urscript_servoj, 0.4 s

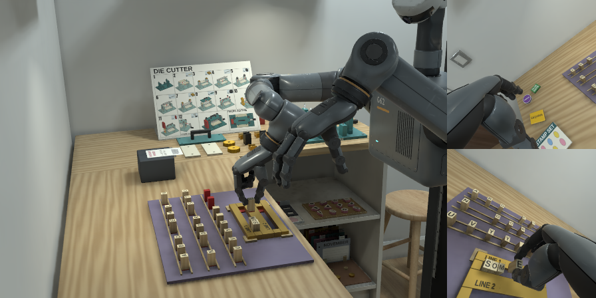R joints 74 50 -63 113 -127 97 -88, 499 -40 907, -2 2 -100, 95 -32 -3, 4, tips 16 31 123, 25 59 125, 6 44 67, -13 41 59. L joints 26 80 10 125 78 -96 40, 504 337 1111, 0 0 -100, -100 0 0, 96, tips 17 13 122, 29 -106 123, 6 -107 125, -18 -107 121. Torso joints 566. Camera 875 1169 1449, -24 -92 -31, -96 26 -4
servoj([1.2933, 0.8732, -1.0921, 1.9732, -2.2196, 1.6991, -1.5404]) # right
rq_move(244) # right
set_thumb([0.016, 0.031, 0.123]) # right
set_index([0.025, 0.059, 0.125]) # right
set_middle([0.006, 0.044, 0.067]) # right
set_ring([-0.013, 0.041, 0.059]) # right
servoj([0.4513, 1.4001, 0.1772, 2.1852, 1.3677, -1.6676, 0.6930]) # left
rq_move(0) # left
set_thumb([0.017, 0.013, 0.122]) # left
set_index([0.029, -0.106, 0.123]) # left
set_middle([0.006, -0.107, 0.125]) # left
set_ring([-0.018, -0.107, 0.121]) # left
set_torso([0.566])

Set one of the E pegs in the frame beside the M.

servoj([1.2731, 0.8597, -1.1256, 1.9760, -2.2713, 1.6885, -1.5017]) # right
rq_move(254) # right
set_thumb([0.018, 0.037, 0.122]) # right
set_index([0.025, 0.052, 0.123]) # right
servoj([0.4502, 1.3994, 0.1766, 2.1855, 1.3664, -1.6666, 0.6929]) # left
